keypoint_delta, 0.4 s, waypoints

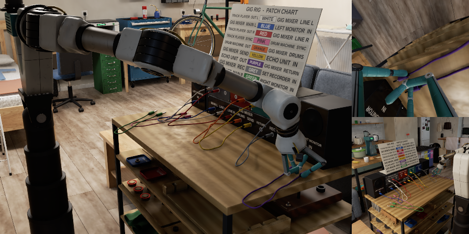R 367 584 1120, 31 91 27, -86 14 49, 35, tips 0 -15 168, -36 -21 124, -13 7 167. Base. Camera 569, -1 31 95, 100 2 0

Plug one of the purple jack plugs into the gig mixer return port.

R500501500496500501504499497t500502502i499499499m503499502 B500500500
